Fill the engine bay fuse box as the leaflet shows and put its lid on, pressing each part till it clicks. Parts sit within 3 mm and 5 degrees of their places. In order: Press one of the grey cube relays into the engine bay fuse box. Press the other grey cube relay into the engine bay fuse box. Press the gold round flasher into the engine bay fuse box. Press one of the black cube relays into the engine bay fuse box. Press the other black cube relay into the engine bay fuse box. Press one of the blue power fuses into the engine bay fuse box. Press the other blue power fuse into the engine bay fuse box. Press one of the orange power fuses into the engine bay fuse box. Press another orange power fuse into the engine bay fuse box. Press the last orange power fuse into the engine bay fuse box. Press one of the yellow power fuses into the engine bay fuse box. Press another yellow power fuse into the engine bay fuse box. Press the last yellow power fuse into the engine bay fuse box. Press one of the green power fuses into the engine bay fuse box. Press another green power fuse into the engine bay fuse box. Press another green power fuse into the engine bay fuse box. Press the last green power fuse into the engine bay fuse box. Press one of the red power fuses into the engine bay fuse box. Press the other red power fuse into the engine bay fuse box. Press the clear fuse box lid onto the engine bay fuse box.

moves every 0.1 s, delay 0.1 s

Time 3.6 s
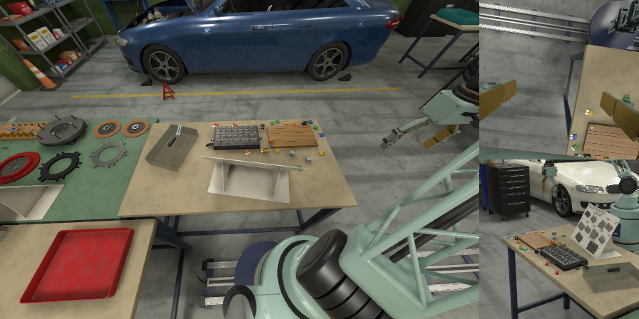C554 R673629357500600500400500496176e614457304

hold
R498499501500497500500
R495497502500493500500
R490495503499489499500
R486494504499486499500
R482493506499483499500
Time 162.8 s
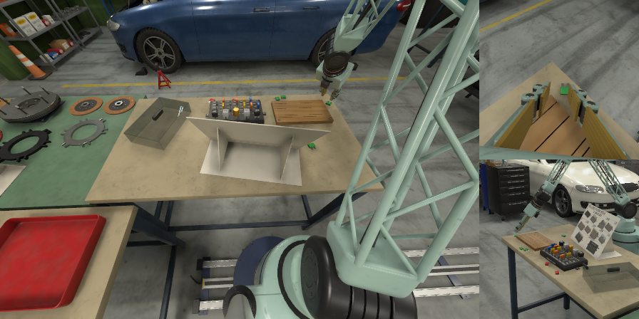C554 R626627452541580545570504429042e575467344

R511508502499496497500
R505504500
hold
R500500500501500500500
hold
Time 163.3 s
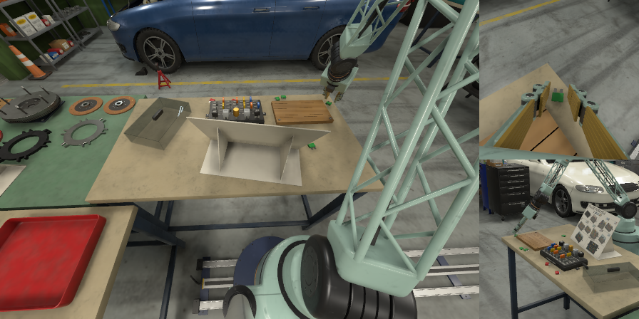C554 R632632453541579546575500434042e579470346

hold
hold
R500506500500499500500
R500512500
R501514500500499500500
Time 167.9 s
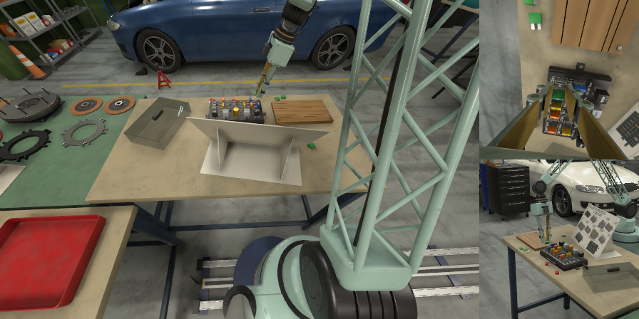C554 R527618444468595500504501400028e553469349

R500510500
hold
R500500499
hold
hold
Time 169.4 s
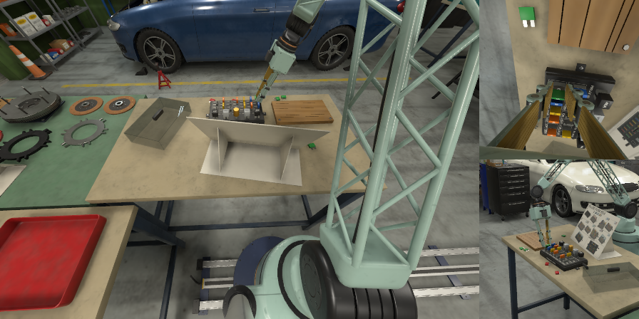C554 R529624444464593499504500400029e556472352

R506501501
R504502500
R503504500
R503507500
R502511500
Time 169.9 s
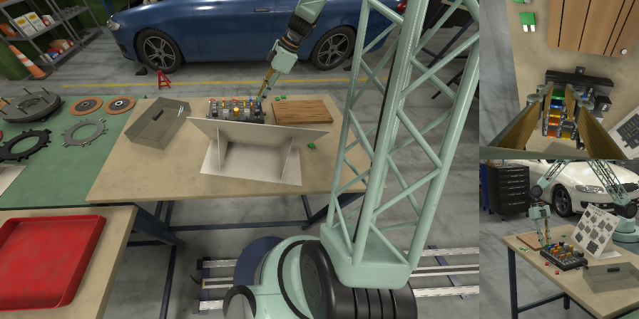C554 R530624444464593499504501400028e557472352

R501513500
R501512500
R501509500
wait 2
R501503500
R501499500
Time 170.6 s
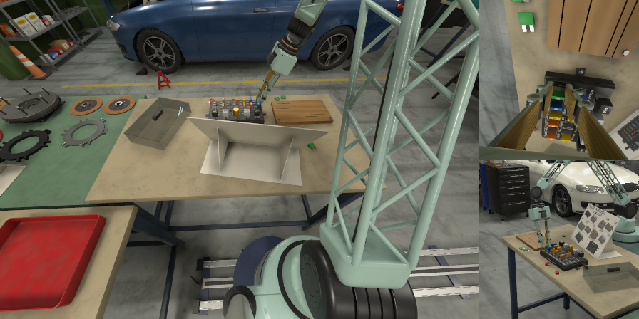C554 R530626444464593499504500400028e557473353

R501498500
hold
hold
R501498500500500500510
R501498500500500500507
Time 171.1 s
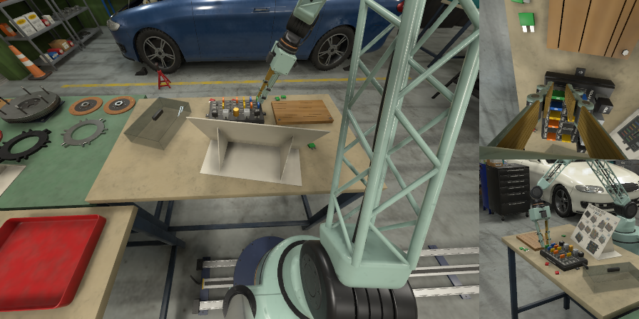C554 R530626444465594499504500400028e556472352

hold
R501499500
R501495500
R501485501
R509481507500498503500
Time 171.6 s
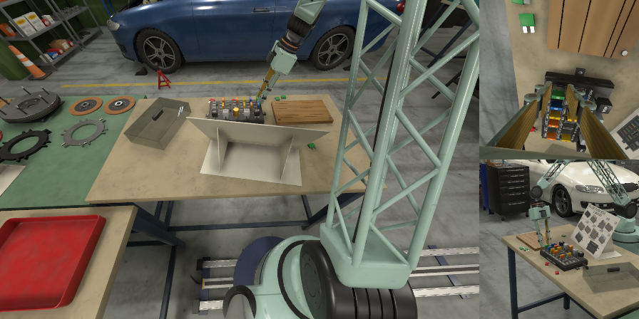C554 R530624444465594499504500400035e556471351

R523489517499496508500
R536502526498496511507
R540509529498496511500
R539513529499496511500
R539517529499496510500
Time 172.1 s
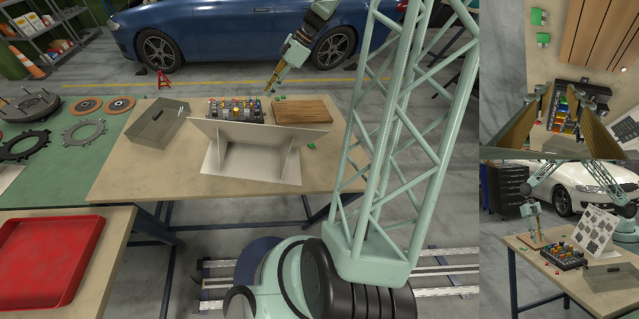C554 R545621454453588494510499401042e571484363

R536519527500497510500
R530520522500497509500
R522517516500498508500
R514515511500499506500
R508510506501499504500
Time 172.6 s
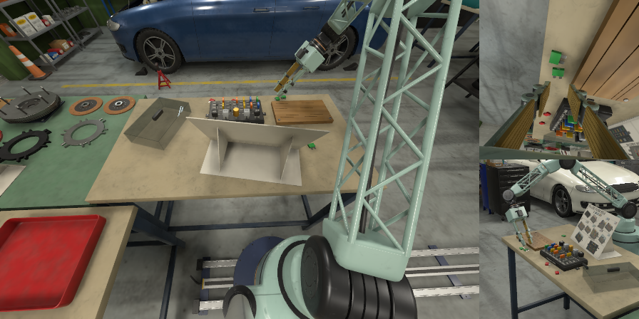C554 R561630466441580489517499401042e586504376

hold
R501502500
hold
hold
R500506500
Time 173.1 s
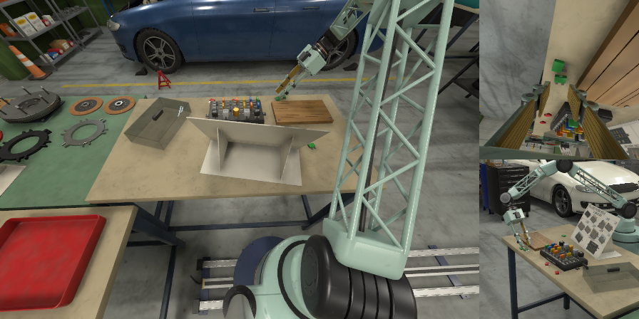C554 R562632467439579490517500402042e587505377

R500511500
R500514500
R500511500
R500508500
R500505500
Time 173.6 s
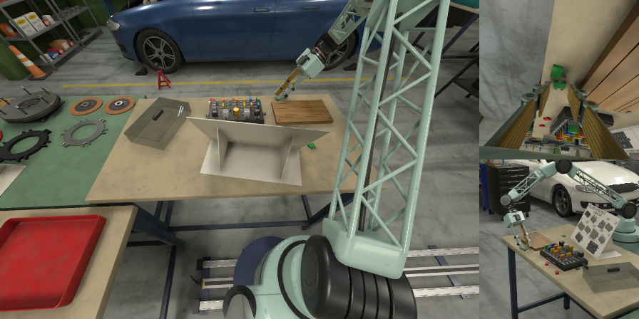C554 R562637467439579490517500402042e587508379

hold
hold
R500501500500500500477
hold
hold
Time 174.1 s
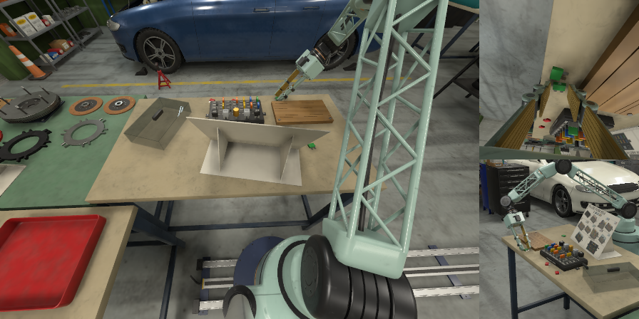C554 R562637467439579490517500402029e588508379

hold
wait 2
R499495500500500499500
R497486499500501497500
R492476497501501492500
R485469494502500487500
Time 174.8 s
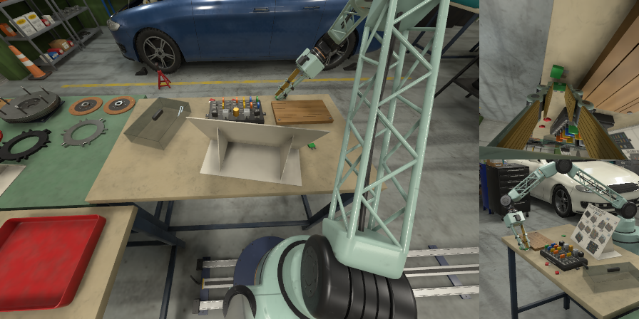C554 R561634466441580490516500401028e585502376

R477467490502500482500
R471467488501501480500
R465468487501501480500
R461470485501500480500
R458472483501500480500
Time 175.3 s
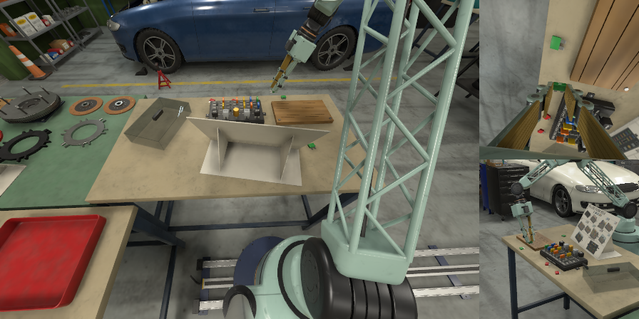C554 R547617461467594494514499401028e562480360

R456475483501501481500
R454479483501501482500
R453483482501500482500
R451485482501500482500
R451488481501501482500
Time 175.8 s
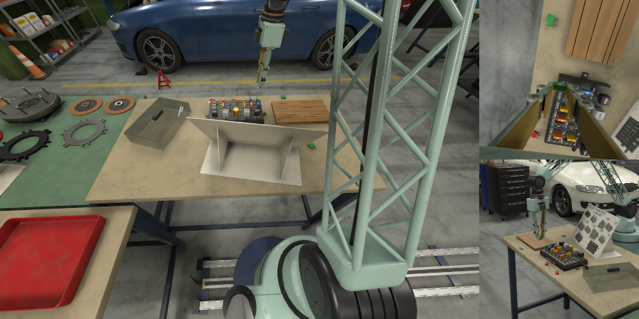C554 R524606452499600498512498401028e536469347

R451492481501501483500
R451494481501501483500
R451497481501501482500
R451501480501501482500
R452506481501501481500
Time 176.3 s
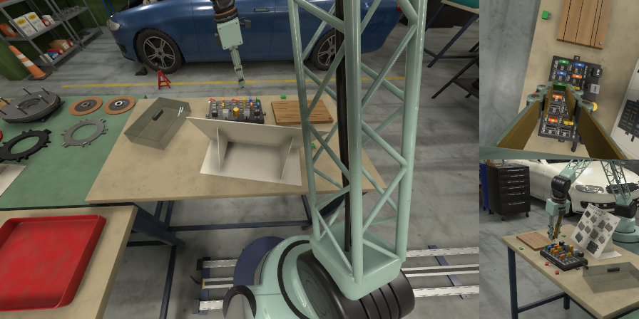C554 R498602442530595501509498400028e511471342

R453509482502501481500
R455513483501501481500
R459516484501501481500
R463521485501502481500
R468523487502502481500
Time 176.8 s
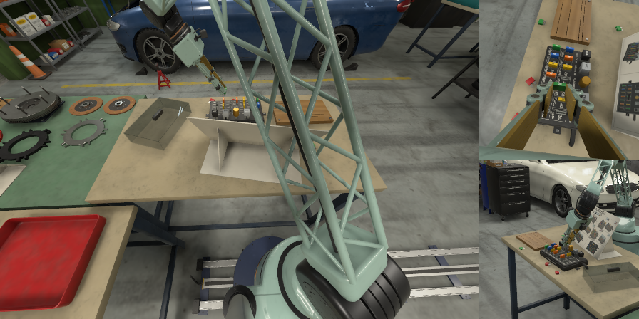C554 R475608433559581503506499400028e482487345

R475524490502501482500
R482523493501501484500
R489522495500501488500
R495520497500500494500
R500514499
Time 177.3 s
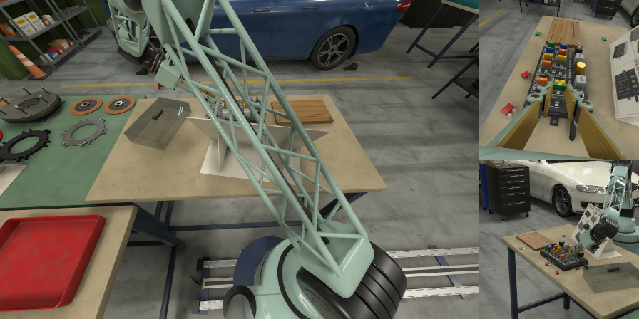C554 R464619429578562503504500400028e463506350

hold
hold
hold
R500503501
R500506501
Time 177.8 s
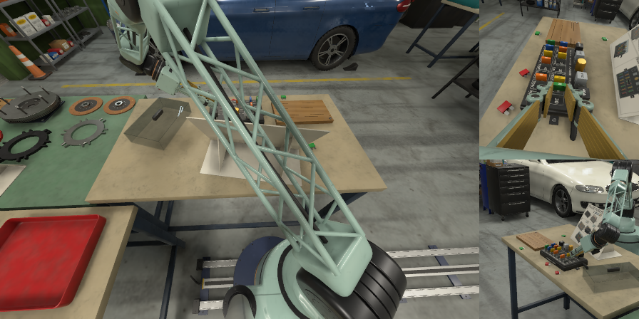C554 R464621429578562504504500400028e463506350

R500508500
R500508500
R500508500
R500510500
R500511500
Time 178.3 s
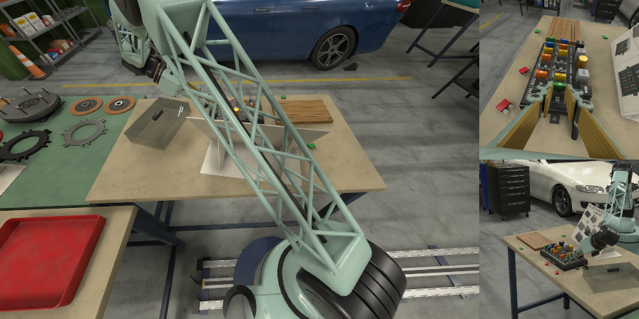C554 R464625429579562504504500400028e462509351

R500512500
R501511500
hold
hold
R501503500
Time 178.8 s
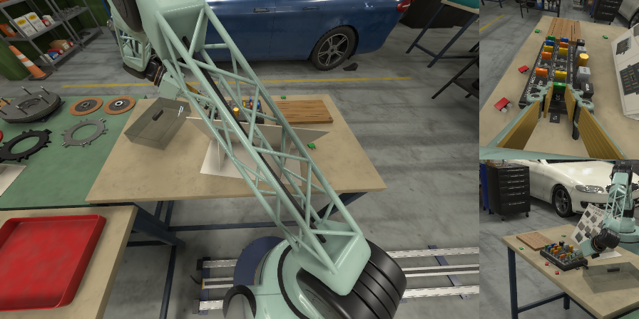C554 R464627429580560504504501400028e461510352

R501499500
R500498500
R500498500
hold
hold
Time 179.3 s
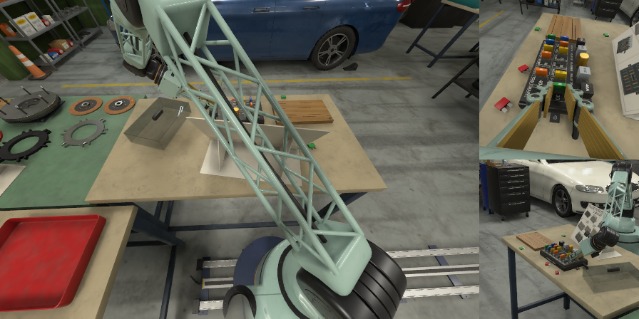C554 R464626429578563504504500400028e463508351

R500498500500500499510
R500498500500500500507
hold
hold
R500496499500501499500
R502484498
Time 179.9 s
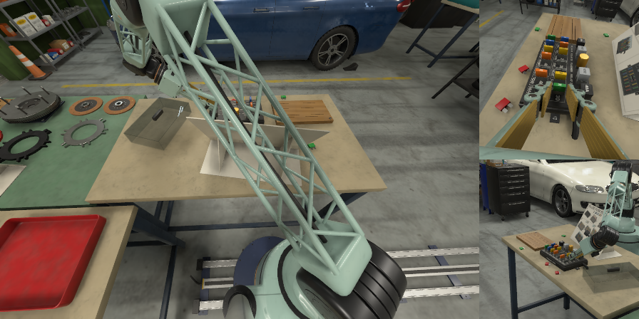C554 R464626429578563504504500400035e463508351

R512476495501505501500
R528475489502510502500
R541481484501513501507
R547486480500514500500
R549490480499515499500
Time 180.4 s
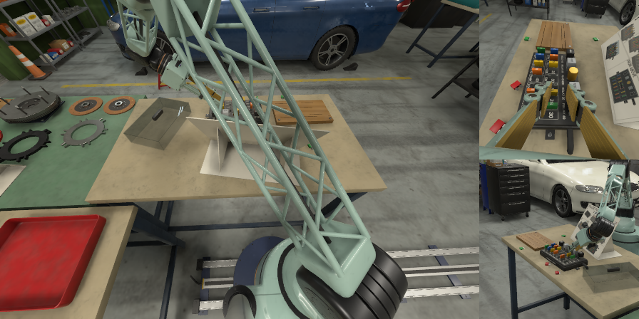C554 R477615423577564494490503400035e474497350

R551492480498515498500
R550496479497514498500
R550498479496514498500
R550499479496514497500
R551501479496514497500
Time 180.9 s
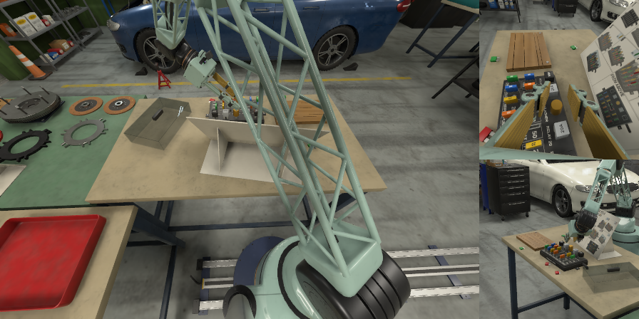C554 R503612412575562474467501406042e490490353

R551502478497514497500
R551503479496515497500
R550505480496515496500
R550506480496515496500
R550507478496515497500
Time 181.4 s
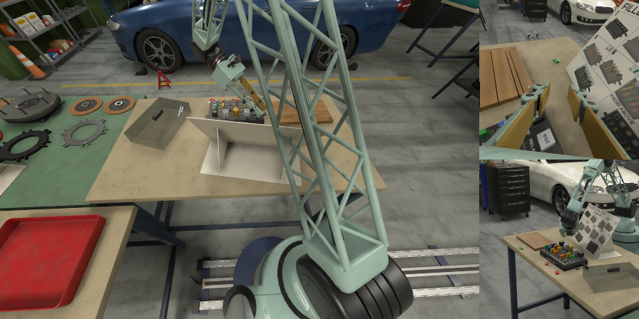C554 R530614401568556453444498417042e507488360

R550508479496515497500
R550510480496516497500
R549511480496516497500
R549512480496517497500
R548514480496517497500
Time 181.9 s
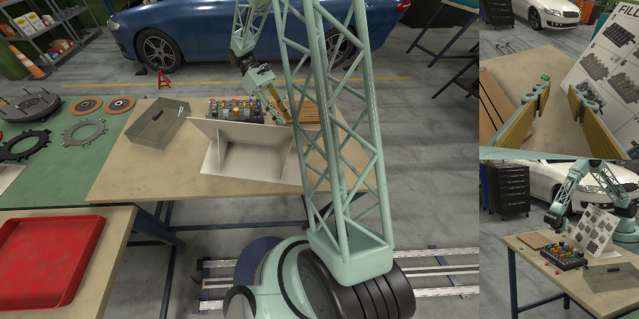C554 R556619390554549432423496436042e529491369

R548517481496517496500
R545518481496518496500
R539519484497516497500
R532519487498514497500
R522516490498511497500
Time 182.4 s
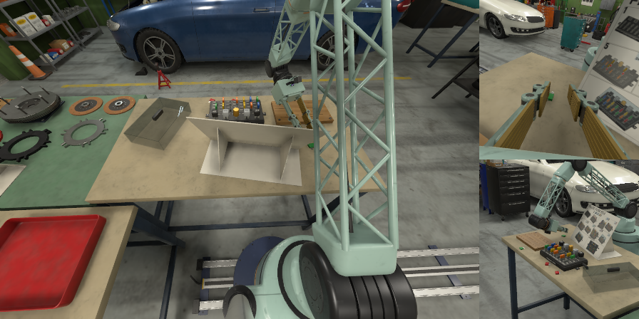C554 R579628380532542415407498464042e554501379

R515513494498508498500
R507508497499504499500
R503504498
hold
hold
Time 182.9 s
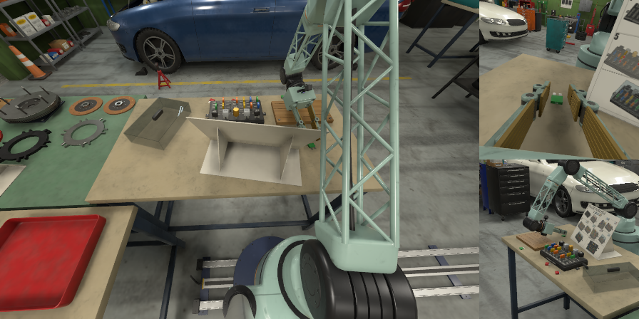C554 R584633378523539411403499474042e560505382

hold
R501505501
R501511501
R500513500
R500511500
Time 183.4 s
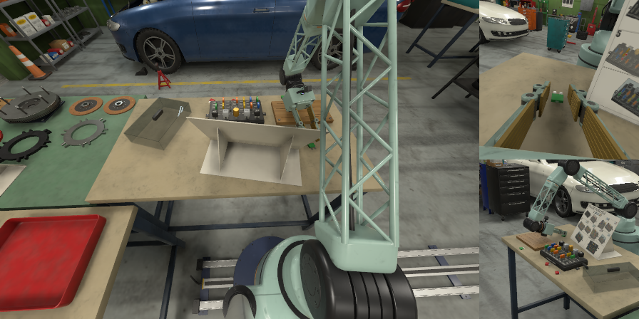C554 R584636378524539411404499474042e560508383

R500508500
R500506500
hold
hold
R500501500501500500500
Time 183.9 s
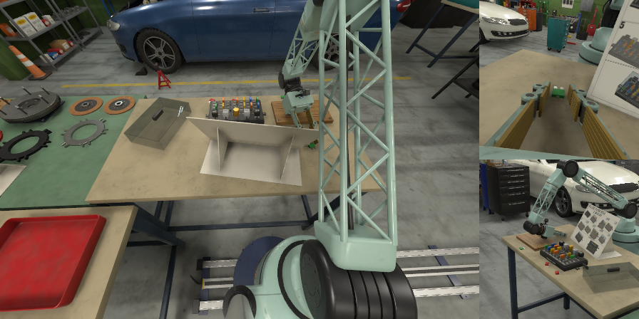C554 R584638378524539411404500474042e560509385

R500501500501500500490
R500501500500500500490
R500501500500500500490
R501501500500500500489
hold
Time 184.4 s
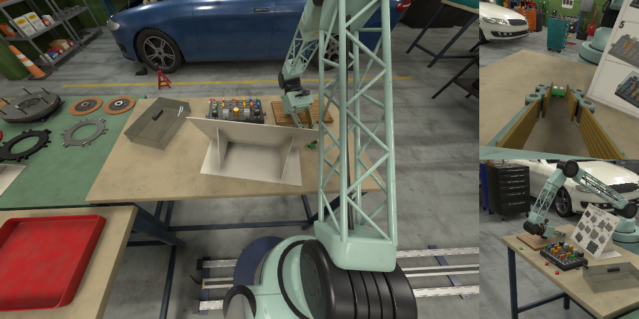C554 R584638378524539411404500474029e560509385

hold
R499496501501499501500
R498488502502497502494
R493480504504494505500
R487478508506491508500
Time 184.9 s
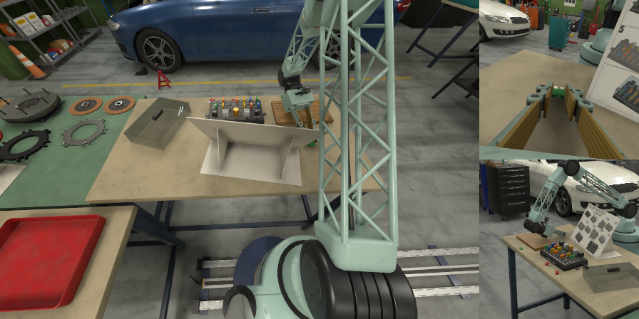C554 R583634379526542413405497469028e558504381

R480478511508488509500
R475478514508487510500
R471478517508487511500
R468479520508487511500
R464481521508488512500
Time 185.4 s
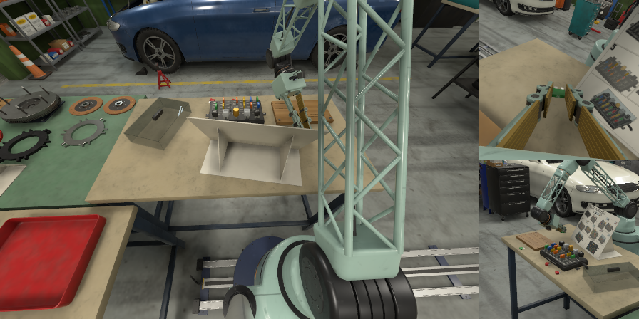C554 R570623387536559428416486447028e544486367

R462482523508488512500
R460483524508488512500
R458484525509487512500
R457486525509487512500
R456488526509487512500
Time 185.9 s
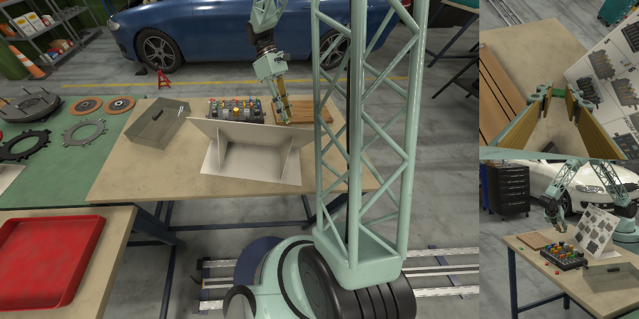C554 R548614400538576447436480426028e533475354

R455490527509487512500
R456491526508488512500
R456493526509488512500
R457495526509487513500
R458497525509487513500
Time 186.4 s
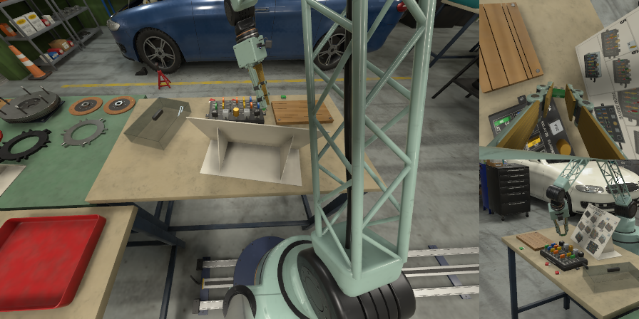C554 R525609414532589467460482410028e524470346

R461500525509487513500
R463502523509487513500
R466503521510487513500
R469506519510487514500
R473509517510487514500
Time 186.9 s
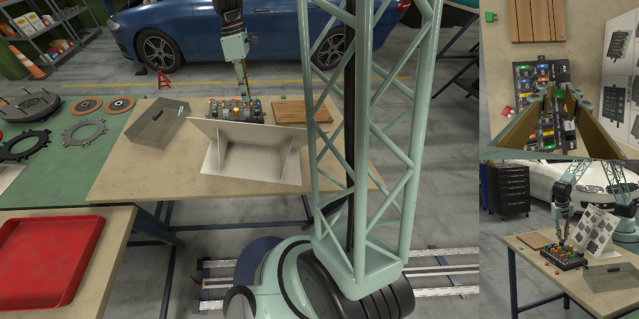C554 R506610425518597487487489401028e521467340

R478511514509488513500
R484511510508490511500
R490512506506492509500
R496514503
R500513501502499503500
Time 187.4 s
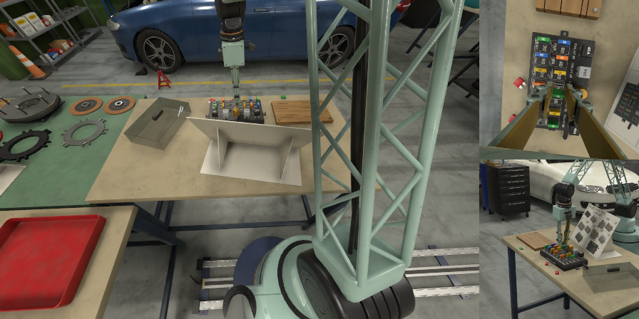C554 R497616430504600500504499400028e523464338

hold
hold
hold
hold
R500504500
R500507500499500499500
